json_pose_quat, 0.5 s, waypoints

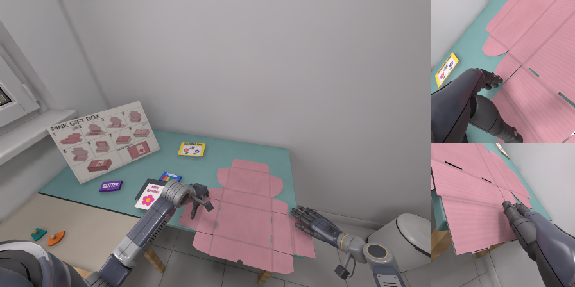R 457 -316 704, 24 9 -97, 71 66 24, 27, tips 55 104 74, 27 142 98, 5 149 107, -18 145 97, -39 120 88. L 474 144 766, -8 2 -100, -96 27 8, 96, tips 15 12 123, 21 -106 124, 5 -103 126, -13 -107 122, -28 -104 102. Base. Camera 116 14 1446, 74 13 -66, 17 -99 0
{"right": {"position": [0.457, -0.316, 0.704], "rotation": [0.090, 0.401, 0.907, 0.091], "gripper": 0.027, "thumb": [0.055, 0.104, 0.074], "index": [0.027, 0.142, 0.098], "middle": [0.005, 0.149, 0.107], "ring": [-0.018, 0.145, 0.097], "little": [-0.039, 0.120, 0.088]}, "left": {"position": [0.474, 0.144, 0.766], "rotation": [0.023, 0.602, -0.798, -0.032], "gripper": 0.096, "thumb": [0.015, 0.012, 0.123], "index": [0.021, -0.106, 0.124], "middle": [0.005, -0.103, 0.126], "ring": [-0.013, -0.107, 0.122], "little": [-0.028, -0.104, 0.102]}, "base": [0.000, 0.000, 0.000]}

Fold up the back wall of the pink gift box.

{"right": {"position": [0.482, -0.326, 0.720], "rotation": [0.073, 0.363, 0.923, 0.105], "gripper": 0.028, "thumb": [0.056, 0.104, 0.074], "middle": [0.004, 0.153, 0.103], "little": [-0.040, 0.123, 0.085]}, "left": {"position": [0.410, 0.025, 0.781], "rotation": [-0.005, 0.573, -0.819, 0.008], "middle": [0.004, -0.106, 0.125]}}
